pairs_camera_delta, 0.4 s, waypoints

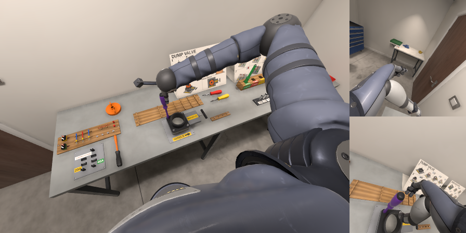R -36 -99 640, 1 53 85, 0 -85 53, 52, tips 15 13 125, 24 80 125, 7 81 125, -10 41 66, -21 39 59. L -506 -1 181, -65 -15 74, 63 -65 42, 96, tips 15 12 123, 21 -106 124, 4 -106 125, -13 -107 122, -28 -104 102. Base. Head -22 57. Camera 1615, 0 -54 -84

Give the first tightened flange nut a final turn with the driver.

R: position x=-22 y=-18 z=-23 rotation rx=-0.6 ry=+7.1 rz=+12.6 grip=+2 thumb thumb_x=+0 thumb_y=-2 thumb_z=+0 index index_x=+0 index_y=+1 index_z=+0 middle middle_x=+0 middle_y=+1 middle_z=+0 ring ring_x=+0 ring_y=+0 ring_z=+0 little little_x=+0 little_y=+0 little_z=+0 | L: position x=+0 y=+0 z=+0 | base forward=+0 left=+0 turn_left=+0.0 | head pan=+0.1 tilt=-0.1
